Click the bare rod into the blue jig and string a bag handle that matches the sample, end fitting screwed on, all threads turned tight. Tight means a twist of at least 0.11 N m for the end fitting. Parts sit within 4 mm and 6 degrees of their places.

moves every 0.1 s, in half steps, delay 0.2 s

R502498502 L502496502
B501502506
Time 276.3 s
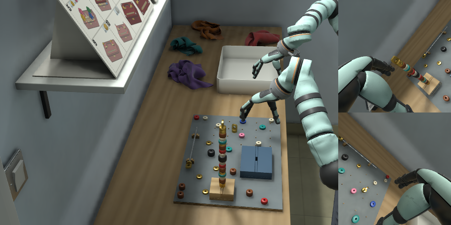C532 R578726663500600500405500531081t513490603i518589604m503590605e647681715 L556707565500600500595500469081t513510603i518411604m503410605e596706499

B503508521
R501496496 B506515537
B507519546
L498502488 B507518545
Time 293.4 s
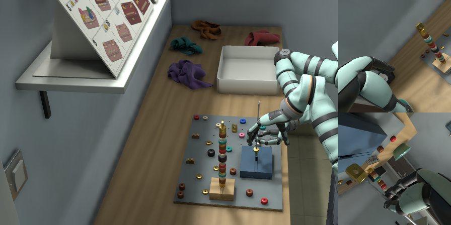C532 R563756607400504498502517402001t513532604i520545605m505546605e602729701 L557707536500600500599500484081t513510603i518411604m503410605e607706478

Ri498494498m500497499
hold
hold
R500498502
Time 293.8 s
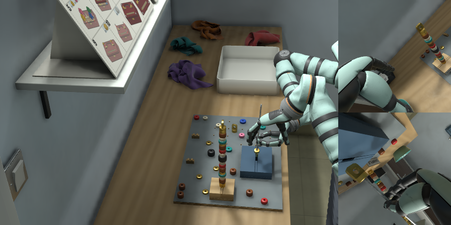C532 R563757607400503497503518402001t513532604i520545605m505546605e602730701 L558707536500600500599500484081t513510603i518411604m503410605e608706478

hold
hold
hold
R502498500500504500500
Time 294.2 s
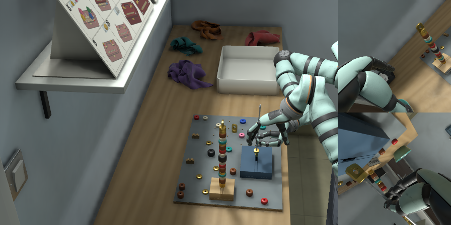C532 R563757607400503497503518402001t513532604i519545606m505546605e603730701 L557707536500600500599500484081t513510603i518411604m503410605e607706478

R502498500500506502500
R502498500498506502500
R502498500498508500500
R502500500498508500500
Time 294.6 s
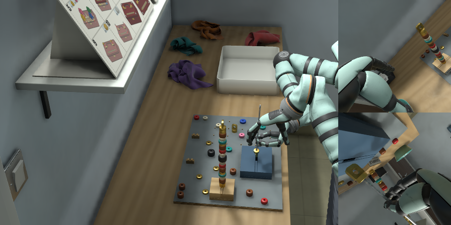C532 R563757607400502500500518402001t513532604i519545606m505546605e601732700 L557707536500600500599500484081t513510603i518411604m503410605e607706478

R504500499498506502500
R504498501498506502500
R502498500498508502500
R502498500498508502500
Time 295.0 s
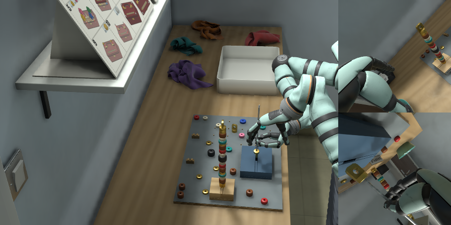C532 R563758607400502505495517402001t513532604i519545606m505546605e600735698 L557707536500600500599500484081t513510603i518411604m503410605e607706478

R502498500498508500500
R504500499498506500500
R504500499498506502500
R502498500498508502500
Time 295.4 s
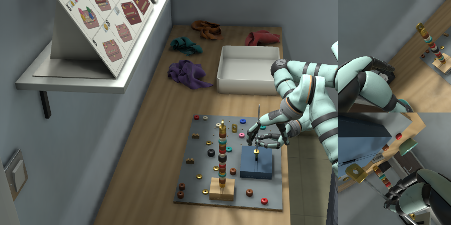C532 R563758607401501511489515402001t513532604i519545606m505546605e599738695 L557707536500600500599500484081t513510603i518411604m503410605e607706478

R502498500498508502500
R502498500498506502500t500508498
R502500500498506500500
R502502502500504500500
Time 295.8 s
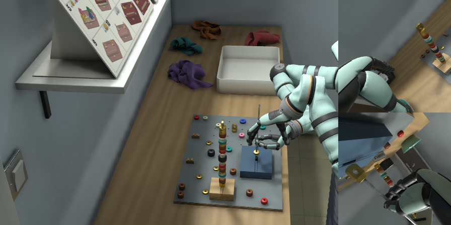C532 R563758607401500516484514402001t513532604i519545606m505546605e598741693 L557707536500600500599500484081t513510603i518411604m503410605e607706478

R504504501
R502506502
R502504502
R502502500
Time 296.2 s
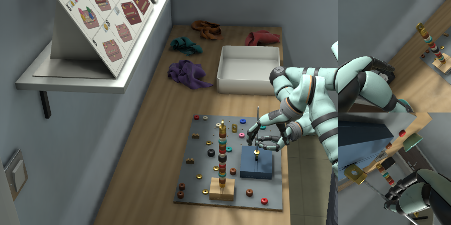C532 R563760607402500519482514403001t512532605i519544605m505546605e598744692 L557707536500600500599500484081t513510603i518411604m503410605e607706478

Re497496496
R502500500
R502500500498500500500t502509497
R503500506492500501500
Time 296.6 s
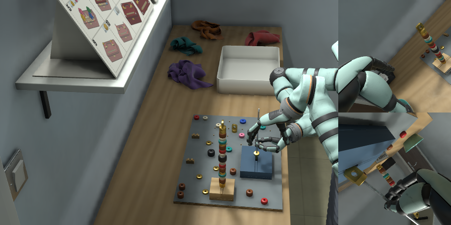C532 R563760607402500519482514403001t511532605i519544605m505546605e597744692 L558707536500600500599500484081t513510603i518411604m503410605e607706478

R505500513486500503500
R505504517482500503500
R505506517480500502500
R503508516482500501500t505508497
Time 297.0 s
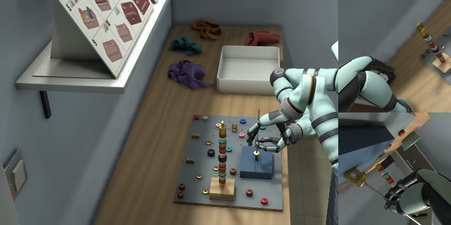C532 R563761608402500519481507402001t510532604i519544605m505546605e599747694 L558707536500600500599500484081t513510603i518411604m503410605e607706478

R503510514486500503500
R504510509
R503508504t506508498e502500502
R500504502
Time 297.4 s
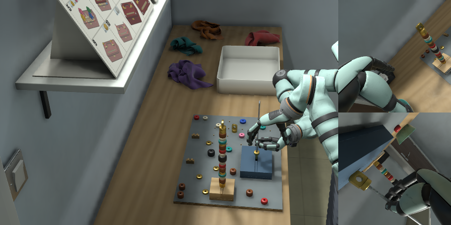C532 R564762610402500518482496402001t510532604i519544605m505546606e602750697 L558707536500600500599500484081t513510603i518411604m503410605e607706478

hold
hold
hold
R504490501t500505498i500497499m500498499
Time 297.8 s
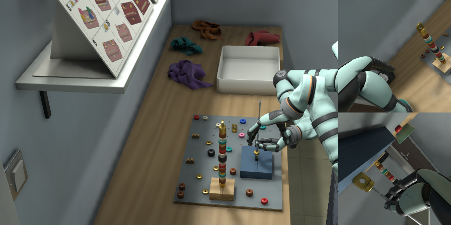C532 R563764611402500519481495402000t512532604i519544605m505546605e602750697 L558707536500600500599500484081t513510603i518411604m503410605e607706478

R504484499502500500500t500505498m500498499
R502486498506500499500
R501492496508500499500
R501494496508500499500
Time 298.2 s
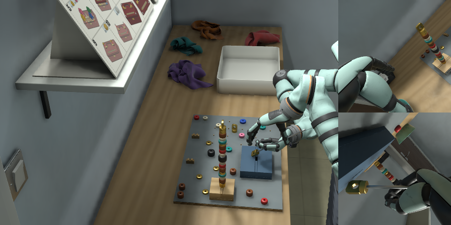C532 R564763611402500518482496402000t513536603i520543605m505543604e602749697 L557707536500600500599500484081t513510603i518411604m503410605e607706478

R501494496508500499500
R501494496508500499500t500501499i500498499m500500501
R501496496508500499500t500501500i500499499
R503496495510500498500t500501500
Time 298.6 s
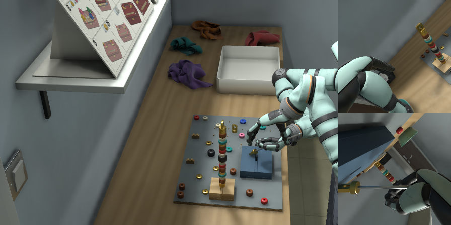C532 R563762610402500519481502402000t513536603i520543605m505543604e600747696 L557707536500600500599500484081t513510603i518411604m503410605e607706478

R503494495510500498500
R502494498508500499500
R502496498508500499500m500500499
R502496498
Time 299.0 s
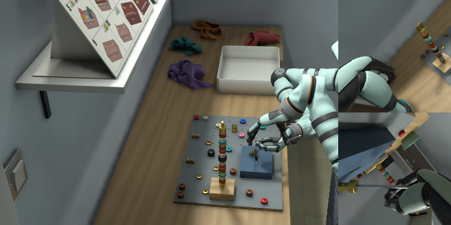C532 R563761608402500518482509402000t513535604i520543605m505543605e599746694 L557707536500600500599500484081t513510603i518411604m503410605e607706478

hold
Ri499498500
hold
hold
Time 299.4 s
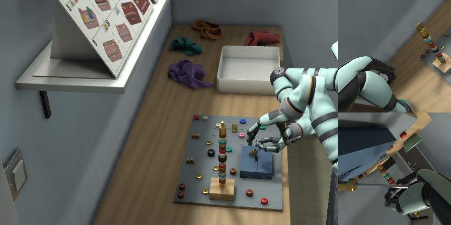C532 R563761608402500519482513403000t513535604i520543605m505543604e598745693 L557707536500600500599500484081t513510603i518411604m503410605e607706478

R502496502500498500500
R503496504498494500500
R503496504498494500500e505480513
R503496504498494500500
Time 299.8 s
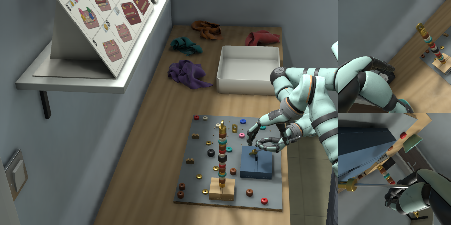C532 R563761608401500517483513402000t513535604i520543605m505543604e598744693 L557707536500600500599500484081t513510603i518411604m503410605e607706478

R502496502498492500500
R502496502498492500500
R502496502498494500500
R502496502498494500500
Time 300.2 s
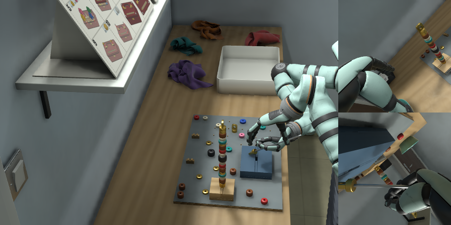C532 R563761608401500512488512401000t513535604i520543605m505543604e600741696 L558707536500600500599500484081t513510603i518411604m503410605e608706478

R503496504498492502500
R503498504498492502500
R502496502498494500500
R502496502500494500500
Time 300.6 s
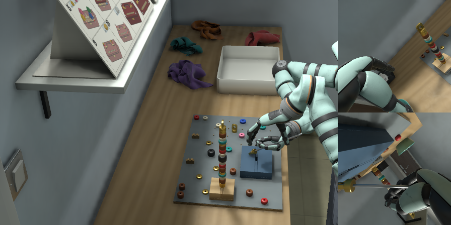C532 R563761608400499507493510401000t513535604i520543605m505543604e601739698 L557707536500600500599500484081t513510603i518411604m503410605e608706478

R502496502500494500500
R502496502498492500500
R500496502498492500500
R502496502498494500500
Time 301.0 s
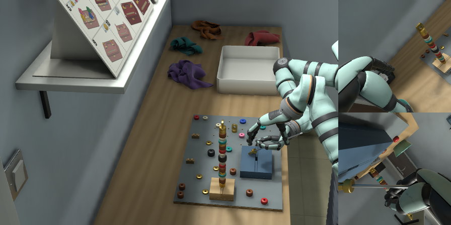C532 R563761608400499501499509400000t513535604i520543605m505543604e603737701 L557707536500600500599500484081t513510603i518411604m503410605e608706478

R502496502498494500500
R503496504498492500500
R501496504498492502500
R502496502498494502500
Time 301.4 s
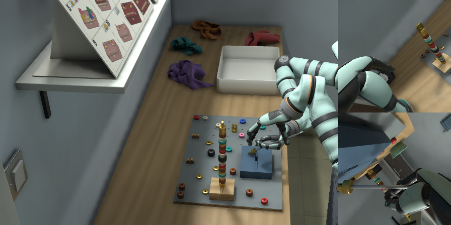C532 R563760608400499496504508400000t513535604i520543605m505543604e604736703 L557707536500600500599500484081t513510603i518411604m503410605e608706478

R502496502498494500500
R502496502498494500500
R500496502498494500500
R500498502500492500500
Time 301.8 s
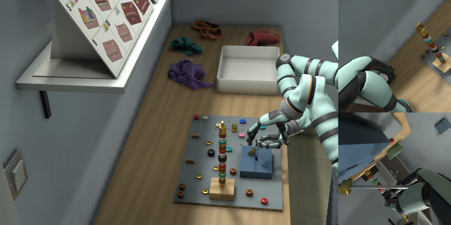C532 R563760608400498491509507401000t513535604i520543605m505543604e606735705 L557707536500600500599500484081t513510603i518411604m503410605e608706478

R502496502500492500500
R502496502498494500500
R502496502498494500500e505492505
R502496502498492500500e505492507
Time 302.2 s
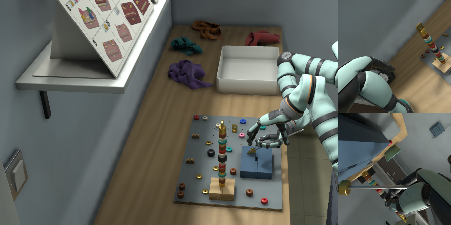C532 R563760608401498486514507401000t513535604i520543605m505543604e607734706 L557707537500600500599500484081t513510603i518411604m503410605e608706478

R502496502498492502500e506494509
R502496502498494502500
R500496502498494500500
R500496502498494500500
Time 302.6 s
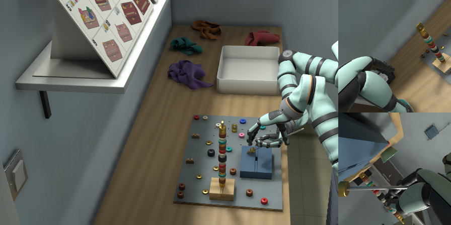C532 R563760608402496481519505402000t513535604i520543605m505543604e608733708 L557707536500600500599500484081t513510603i518411604m503410605e607706478

R502496502498492500500
hold
R502500502500496500500
R502504502
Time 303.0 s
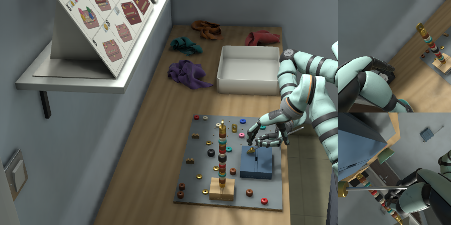C532 R563760608403496476524504403000t513535604i520543605m505543604e610733710 L558707537500600500599500484081t513510603i518411604m503410605e608706478

R502506500
R502504500
R502502500
R502500498
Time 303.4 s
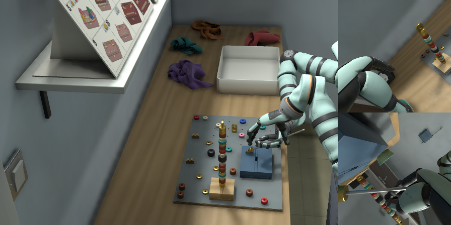C532 R563761608403496475525504403000t513535604i520543605m505543604e610734710 L557707537500600500599500484081t513510603i518411604m503410605e608706478

hold
R502498500498500500500
R503500504492500501500
R504502509486500503500
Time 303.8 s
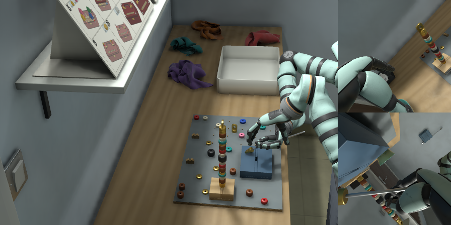C532 R563762608403496475525504403000t513535604i520543605m505543604e610735709 L557707537500600500599500484081t513510603i518411604m503410605e607706478

R505504515482500503500
R505504515480500504500
R505506513482500503500
R504508509486500503500
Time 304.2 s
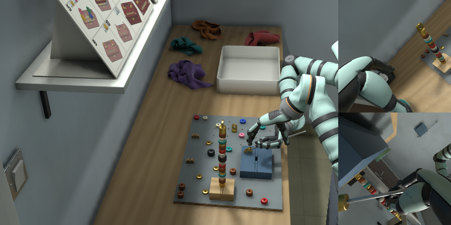C532 R564763611403491476525493403000t513535604i520543605m505543604e614743712 L558707537500600500599500484081t513510603i518411604m503410605e608706478

R503508506
R502508502
R502506502496500503500
hold
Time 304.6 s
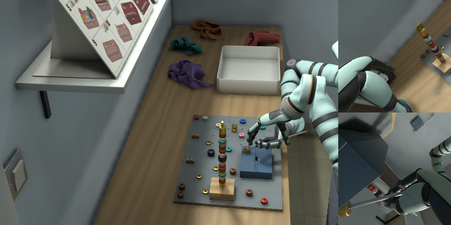C532 R564764612403490476525488404000t513535604i520543605m505543604e616746713 L558707536500600500599500484081t513510603i518411604m503410605e608706478

hold
hold
R500496502492500500500 Lt500498501i500502501m500503500
R499492504491500494500 Lt500492501i500508501m500508500
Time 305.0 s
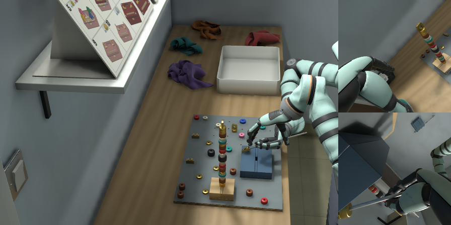C532 R564765612403491476525489404000t513535604i520543605m505543604e616746713 L558707536500600500599500484081t513510603i518411604m503410605e607706478

R497486505490500490500 Lt500489501i500511501m500512500
R494484503491500485500 L505496503t500488500i500512500m500512500
R494484503493500485500 L510500510508502500500t500488500i500511500m500512500
R495484505495500485500 L513508524516504501500t500488500i500511500m500512500
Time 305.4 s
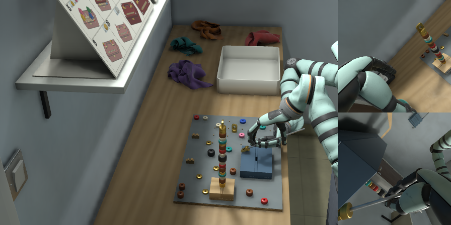C532 R563764613403498477523483404000t513535604i520543605m505543604e616745713 L557707537500600500599500484069t513502605i518420606m503420605e607706478

R493484505495500485500e498476502 L517514537523506502500t500487500i500512500m500512500
R493486503493500485500e498480500 L521516547529508503500t500487500i500511500m500512500
R491486504491500483500 L522518553533510502500t500496500i500505500m500505500
R491486506491500483500 L521518559535510503500t500492499i500506499m500503499
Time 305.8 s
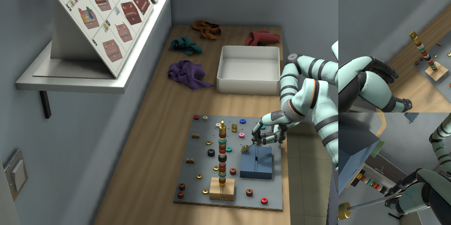C532 R561762614403508477521476405000t513535604i520543605m505543604e616741714 L560710543500599513598503481041t513488605i518434605m503434605e610707477

R491488506493500483500 L521518565535510503500t500501500i500503500m500502500
R491490506493500485500 L517518570535510501500t500497500i500504500m500504500
R491490506493500485500 L514518575535512501500t500495500i500503500m500502500
R489490506493500483500 L513516579535512503500t502480495i500512497m500506498
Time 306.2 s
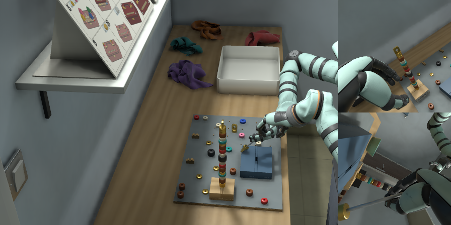C532 R558760615405519476517468407000t513535604i520543605m505543604e617738715 L564714557499593537596511476029t513482604i518441605m503439605e615708474

R489488506493500483500 L511514577535512503500t500499500i500501500m500501500
R489490506493500485500 L508514576533512502500t500503501
R489490506493500485500 L506514574533514502500t499509502
R489490506493500483500 L506512572533514504500
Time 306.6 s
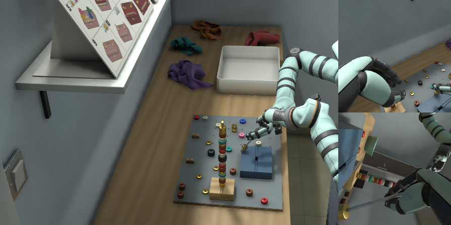C532 R555759616408531474512460409000t513535604i520543605m505543604e617735716 L566718577502579561593520470018t513475604i518445605m503443605e607715476

R491492506493500485500 L505510568535514503500i500499500
R493492505493500487500 L506510566535514501500
L506512566533514502500
L506512564531514502500
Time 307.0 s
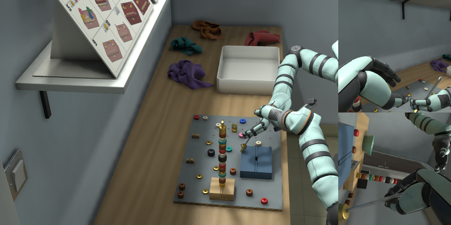C532 R553758617412540472507454411000t513535604i520543605m505543604e618733716 L567721592509561578590530467024t513479604i518443605m503442605e596727481

L507510558525512501500
L507508548516508501500
R502496500 L507504527
hold
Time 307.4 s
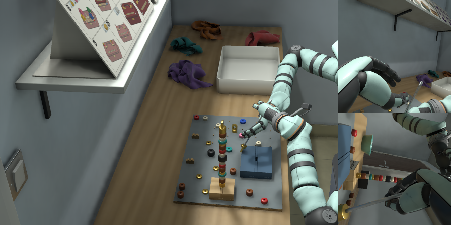C532 R553758617413540472507454411000t513535604i520543605m505543604e618732716 L568723605516547587586537465024t513479604i518443605m503442605e586743492

hold
L502498500
hold
hold
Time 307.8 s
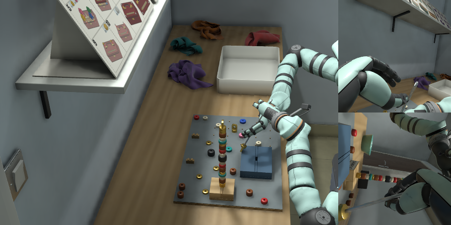C532 R553758617413540472507454411000t513535604i520543605m505543604e618732716 L569723606516546587586537465024t513479604i518443605m503442605e586744493

L502496500
hold
hold
L502496500
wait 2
L504508511502500500500
L506520523
